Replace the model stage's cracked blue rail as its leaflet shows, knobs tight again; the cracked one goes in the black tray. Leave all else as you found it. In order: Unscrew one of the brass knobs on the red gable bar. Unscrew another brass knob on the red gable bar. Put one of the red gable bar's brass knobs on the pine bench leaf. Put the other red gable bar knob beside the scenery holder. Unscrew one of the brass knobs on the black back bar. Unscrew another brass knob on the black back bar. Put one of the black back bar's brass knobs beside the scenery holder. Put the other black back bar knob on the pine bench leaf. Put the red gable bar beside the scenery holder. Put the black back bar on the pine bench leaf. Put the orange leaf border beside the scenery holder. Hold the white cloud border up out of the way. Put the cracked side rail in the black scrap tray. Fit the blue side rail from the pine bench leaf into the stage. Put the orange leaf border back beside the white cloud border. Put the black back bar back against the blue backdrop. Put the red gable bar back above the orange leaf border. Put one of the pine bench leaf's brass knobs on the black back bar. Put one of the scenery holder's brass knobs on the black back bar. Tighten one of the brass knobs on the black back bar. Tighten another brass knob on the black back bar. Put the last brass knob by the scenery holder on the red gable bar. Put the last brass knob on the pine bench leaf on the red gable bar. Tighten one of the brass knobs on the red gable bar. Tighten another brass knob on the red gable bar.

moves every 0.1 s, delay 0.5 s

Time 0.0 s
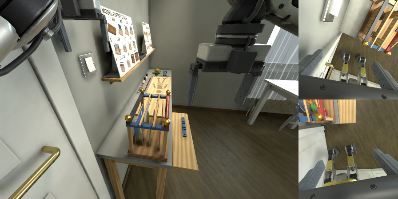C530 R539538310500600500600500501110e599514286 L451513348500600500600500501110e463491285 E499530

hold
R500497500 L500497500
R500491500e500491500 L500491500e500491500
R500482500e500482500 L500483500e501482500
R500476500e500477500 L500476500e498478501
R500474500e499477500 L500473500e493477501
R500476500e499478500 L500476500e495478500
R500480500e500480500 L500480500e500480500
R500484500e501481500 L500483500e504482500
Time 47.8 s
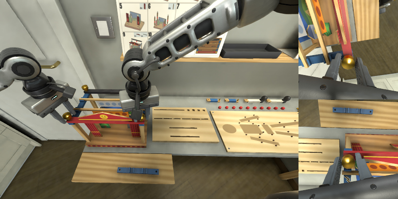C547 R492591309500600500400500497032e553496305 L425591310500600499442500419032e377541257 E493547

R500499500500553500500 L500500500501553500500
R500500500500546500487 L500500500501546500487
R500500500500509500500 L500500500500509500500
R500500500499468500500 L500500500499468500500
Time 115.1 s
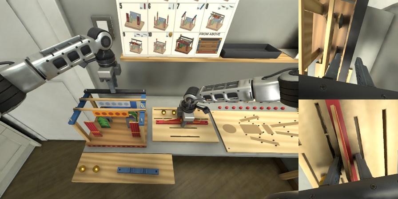C547 R546643337500600501498501400032e592546301 L459593350500600500502500600032e416544293 E493547

hold
L500500500500500500479
hold
hold
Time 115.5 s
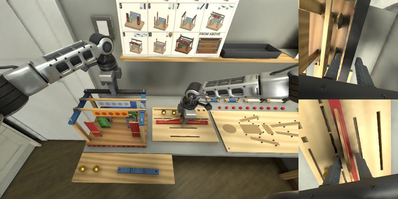C547 R546635337500600501498501400032e595541300 L459595350500600500502500600032e416545293 E493547

hold
L500499500
L500493500
L500487500
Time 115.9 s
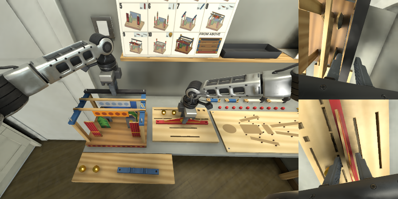C547 R546635337500600501498501400032e595541300 L459595350500600500502500600019e416545293 E493547

L500484500
L500485500
L500490500
hold
hold
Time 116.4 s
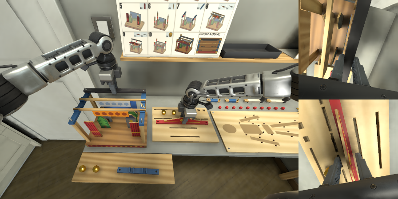C547 R546635337500600501498501400032e595541300 L459592350500600500502500600019e416544293 E493547

hold
R493489500500498500490 L499492488
R484476500500496500500 L499484475500501500500
R472466501500493500500 L497484459e472498486
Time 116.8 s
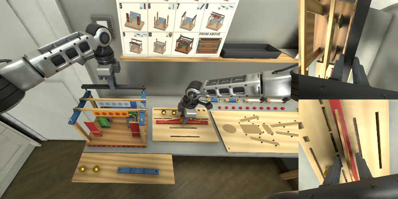C547 R546635337500600501498501400032e595541300 L459588350500600500502500600019e416542293 E493547

R464462500499490499500 L496488447500501499500e466498481
R460460500500491499500 L496492442
R460460498500493500500e477480512 L495497441499501500500e471496479
R461459496500498500500 L495506442e473496478
R463458493500503500500 L495516444498499500500e476504477
